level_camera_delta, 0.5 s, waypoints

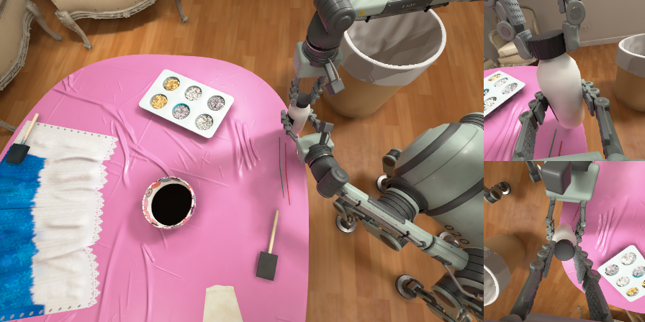R 136 534 361, 0 100 0, -99 0 -10, 35. L 133 630 369, -22 31 92, 97 0 23, 55. Camera 732, -4 94 34, 100 4 0

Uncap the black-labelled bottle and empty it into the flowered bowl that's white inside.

R500500500500383500489 L500500500500500500490
